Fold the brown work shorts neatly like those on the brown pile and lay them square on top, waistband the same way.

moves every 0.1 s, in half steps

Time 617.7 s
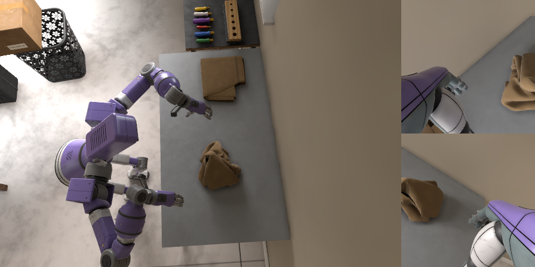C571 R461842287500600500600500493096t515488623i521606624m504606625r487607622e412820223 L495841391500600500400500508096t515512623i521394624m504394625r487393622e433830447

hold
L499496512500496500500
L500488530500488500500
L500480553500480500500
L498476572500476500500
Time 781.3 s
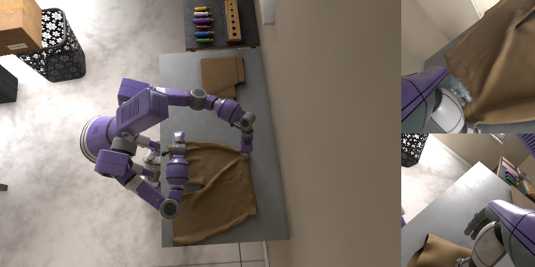C571 R464894372500600500489500599043t515517624i521576625m504576625r487577622e462843274 L556894361500600500493500600042t515482625i521424626m504425626r487424622e493849419

R501502506500496500500 L502508501500502500500
R500506507499494502500 L502512501
R498508509499494502500 L502514501500502500500
R498512506500492500500 L500516500
R499514504500492500500 L500516500500502500500
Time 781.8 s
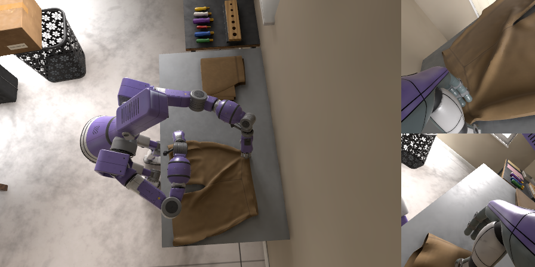C571 R464897373500600500483500599043t515517624i521576625m504576625r487577622e464844276 L557898361500600500494500600042t515482625i521424626m504425626r487424622e493850417

R500518500 L502516501501504498500
R500522500 L503514500
R500520500 L501512498500502500500
R500514500 L500508500
hold
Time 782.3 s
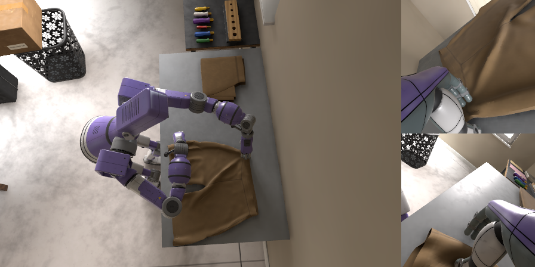C571 R464901373500600500482500598043t515517624i521576625m504576625r487577622e464847277 L557901361500600500496500600042t515482625i521424626m504425626r487424622e493851415

R500502500
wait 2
Rt500505500i500495500m500495500r500494500 Lt500494500i500506500m500506500r500505500
hold
Ri500495500m500495500r500494500 Lt500494500i500506500m500506500r500505500
Rt500504500i500495500m500495500r500494500 Lt500495500i500506500m500506500r500505500
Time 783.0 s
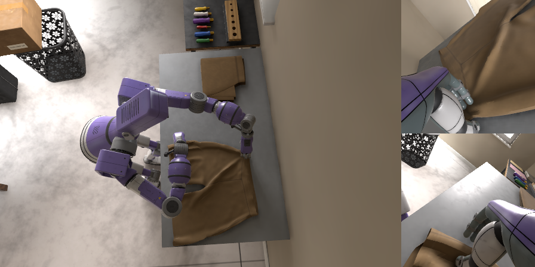C571 R464901373500600500482500598033t515522624i521570626m504570625r487571622e464847277 L557901361500600500496500600029t515475625i521431626m504432626r487430622e493851415

Ri500495500m500495500r500494500 Lt500495500i500506500m500506500r500505500
Rt500504500i500494500m500495500r500494500 Lt500495500i500506500m500506500r500505500
Rt500504500i500494500m500495500r500494500 Lt500495500i500506500m500506500r500505500
Rt500504500i500494500m500495500r500494500 Lt500495500i500506500m500506500r500505500
Rt499504500i500494500m500495500r500494500 Lt500495500i500506500m500506500r500505500
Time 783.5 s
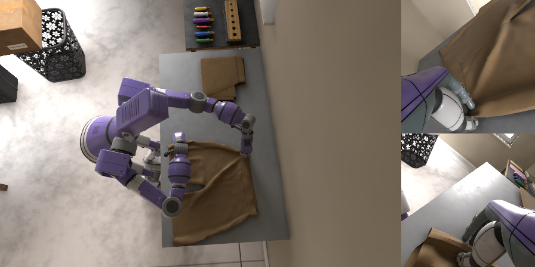C571 R464901373500600500482500598019t516527624i521561626m504562626r487561622e464847277 L557901361500600500496500600011t515468625i521441626m504441626r487438622e493851415

Rt499505500i500494500m500495500r500494500 Lt500495500i500506500m500506500r500505500
R500502500t500505500i500494500m500495500r500494499 L500502500t500495500i500506500m500507500r500505500
R500504500t500505500i500494500m500494500r500494499 L500504500t500495499i500507499m500507499r500506500
R500506500t500505500i500493500m500494500r500494500 L500504500t500494500i500507499m500507499r500506500
R500506500t500506500i500492499m500494500r500495500 L500506500t500495500i500506499r500506500
